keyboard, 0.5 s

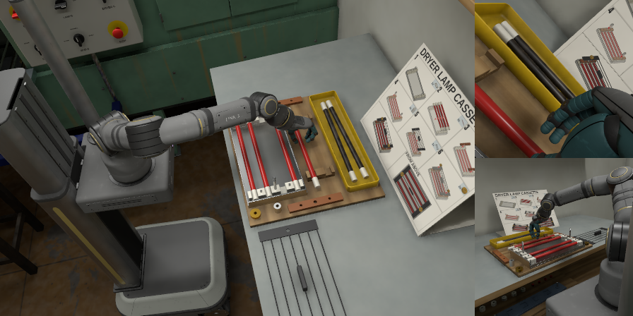R 65 950 812, 0 100 0, 98 0 18, 21, tips 13 23 105, 20 56 106, 6 56 105. Base. Camera 1009, -11 78 62, 99 13 0

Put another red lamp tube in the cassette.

> d1 f17 s1 e1 x21 thumb 0 5 0 index 0 -9 0 middle 0 -6 1
